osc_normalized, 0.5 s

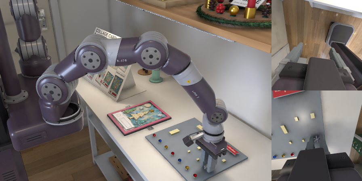R 455 -462 809, 1 1 -100, 0 -100 -1, 21. L 110 447 902, 0 -1 -100, 0 -100 1, 94. Base. Camera -91 -960 1495, 42 77 -48, 87 -49 -3

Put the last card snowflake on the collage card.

[0.009, 0.385, 0.149, 0.000, 0.000, 0.000, 1.00, 0.001, -0.002, 0.001, 0.000, 0.000, 0.000, -1.00, 0.000, 0.000, 0.000]
